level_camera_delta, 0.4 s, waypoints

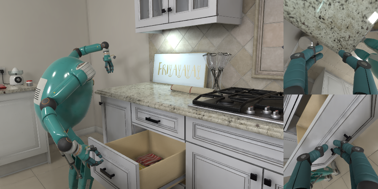R -260 595 1215, 62 60 50, 8 58 -81, 12, tips 0 -15 145, 12 14 147, -12 14 147. L -299 174 2105, 13 99 -6, -31 -2 -95, 40, tips 0 29 145, 12 -28 147, -12 -28 146. Base. Camera 1242, -1 19 98, 100 3 0

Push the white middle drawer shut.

R509500506500500500499t500500500i500500500m500500499 Lt500500500i500500500m500500500 B500500500
